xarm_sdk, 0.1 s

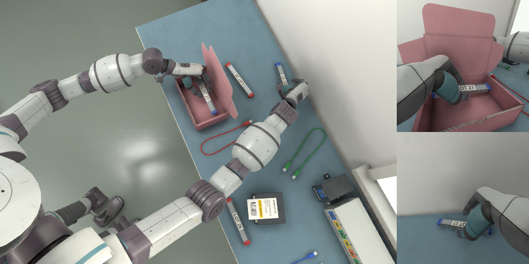R 1075 -203 845, 36 61 -71, 86 -51 -1, 25, tips 22 26 153, 22 90 155, 9 54 93. L 778 21 872, -2 -66 -75, -89 35 -28, 10, tips 24 -37 153, 23 -78 155, 9 -56 81. Base. Camera 395 -311 2123, 18 17 -97, 70 -71 1
right.set_servo_cartesian([1075.0, -202.8, 845.1, -179.5, -44.6, 58.7])
right.set_gripper_position(180)
right.move_thumb(21.5, 26.3, 152.9)
right.move_index(22.3, 89.6, 154.5)
right.move_middle(8.6, 54.0, 92.9)
left.set_servo_cartesian([778.1, 20.9, 872.4, -159.3, -36.7, -124.1])
left.set_gripper_position(70)
left.move_thumb(24.1, -36.8, 153.3)
left.move_index(23.3, -78.3, 154.9)
left.move_middle(8.8, -55.6, 80.9)
base.move(0.0, 0.0, 0.0)

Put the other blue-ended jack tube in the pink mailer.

right.set_servo_cartesian([1083.4, -193.1, 818.9, -179.6, -44.7, 58.7])
right.move_thumb(21.4, 26.7, 152.9)
right.move_index(22.2, 89.7, 154.5)
right.move_middle(8.2, 54.0, 93.5)
left.set_servo_cartesian([782.4, 18.6, 842.9, -159.2, -36.5, -124.0])
left.set_gripper_position(0)
left.move_thumb(25.1, -43.3, 151.3)
left.move_index(24.3, -72.3, 152.9)
left.move_middle(8.8, -55.7, 81.1)
base.move(0.1, 0.0, 0.0)
